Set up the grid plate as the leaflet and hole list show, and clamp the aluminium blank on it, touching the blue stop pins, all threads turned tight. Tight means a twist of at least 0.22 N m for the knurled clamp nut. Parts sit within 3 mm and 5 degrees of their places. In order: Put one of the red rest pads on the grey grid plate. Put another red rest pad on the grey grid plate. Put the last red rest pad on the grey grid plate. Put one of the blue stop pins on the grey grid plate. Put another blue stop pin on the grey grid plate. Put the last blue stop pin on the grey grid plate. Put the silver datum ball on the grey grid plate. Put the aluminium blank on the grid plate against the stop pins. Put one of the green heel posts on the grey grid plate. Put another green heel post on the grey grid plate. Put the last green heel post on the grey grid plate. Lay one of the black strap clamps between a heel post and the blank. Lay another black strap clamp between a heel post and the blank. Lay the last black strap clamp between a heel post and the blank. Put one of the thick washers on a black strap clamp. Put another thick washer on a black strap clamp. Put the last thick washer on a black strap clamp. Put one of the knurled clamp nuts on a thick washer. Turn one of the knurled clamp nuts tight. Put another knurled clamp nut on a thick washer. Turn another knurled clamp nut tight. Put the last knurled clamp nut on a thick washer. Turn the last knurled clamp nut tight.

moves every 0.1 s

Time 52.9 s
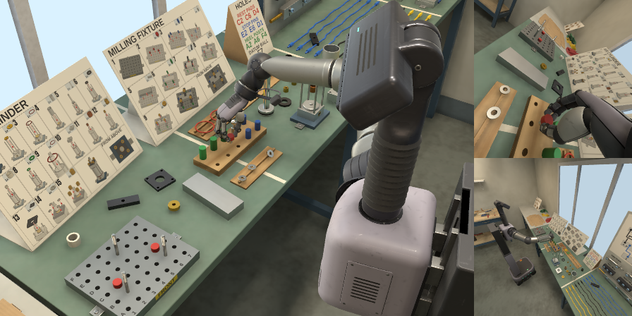C540 R493722532502600500409502458012t512527604i520551605m505552604r492536547e574666508

R459486435500540501500t503523490m500489495
R458492434500540501500t502521491i498487495m499490495
R460495436500539502500t502520493i498488496m499491496
R462497438499538502500t502518493i498489496m499492496
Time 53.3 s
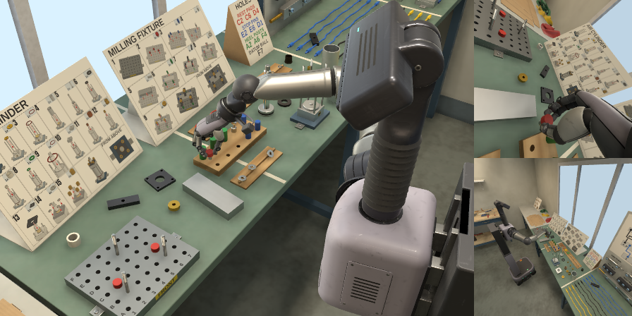C540 R480719511502600501400502502011t512527604i520551605m504552604r492536547e577667507

R464498440499537502500t502516494i498490496m500493497
R465499440499536502500t502515495i498491497e446460495
R463499439499538502500t502513496i499492497m500494498e431460488
R460500436499540502500e416463478
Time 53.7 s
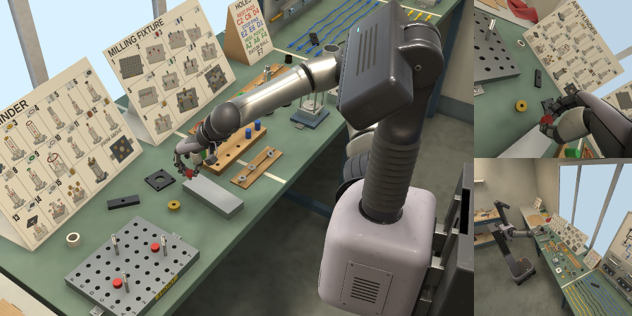C540 R468719491501600500410501543012t512527604i520551605m505552605r492536547e561653506

R457499433499543502500e406466465
R456500430500543501500e402475452
R456500429500544501500e405486440
R457501429500543501500t502515495i498492497e412498432
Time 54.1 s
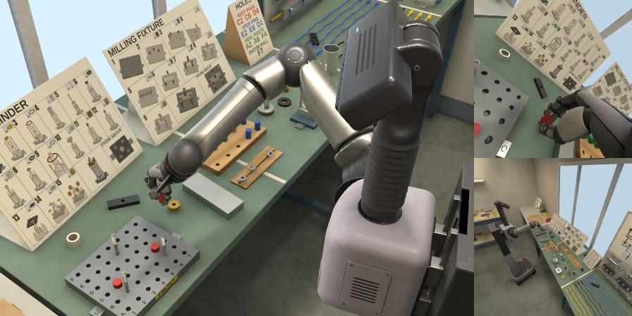C540 R454719469501600500441500581012t512526604i520551605m505552605r492536547e529644491

R459504429500543501500e421510426
R460508430500541501500e430522423
R466515437500536501500t502517494i498491497m500494497e444530428
R473522449500529501500
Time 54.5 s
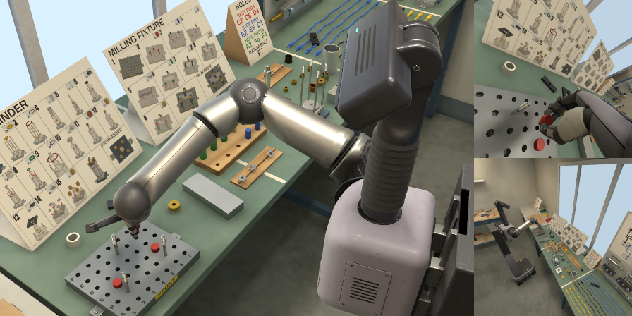C540 R441723447500600500483500598012t512527604i520551605m504552604r492536547e505649467

R483523466500519501500m500493497
R491520482500510501500i498490497
R496514493t502518494i498490496
Rt502515495i499491497m500494498
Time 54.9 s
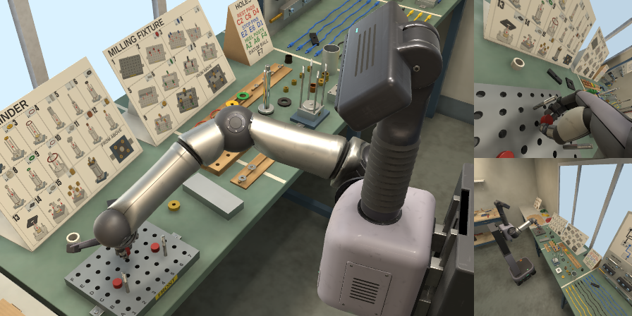C540 R438729441500600500495500600012t512527604i519551605m504552604r492536547e499657455

Rt501512496i499492497m501496498
R501500500500500500500t501511496
Rt501511497i499493498
hold
